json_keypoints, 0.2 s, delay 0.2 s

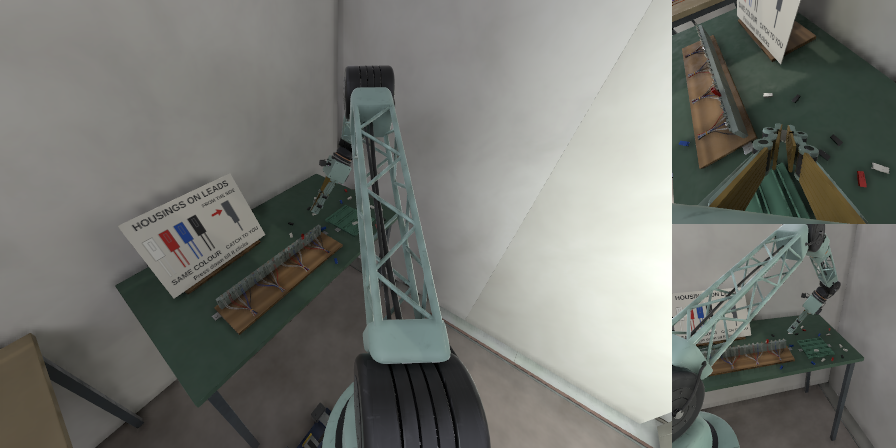R 745 -553 80, 16 54 -83, 80 -56 -21, 10. Camera 35 145 820, 49 -58 -65, -76 -64 0
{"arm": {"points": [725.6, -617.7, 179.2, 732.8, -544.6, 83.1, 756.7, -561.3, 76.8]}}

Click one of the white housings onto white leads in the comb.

{"arm": {"points": [729.2, -553.4, 231.4, 723.1, -512.5, 118.3, 734.2, -528.5, 113.7]}}
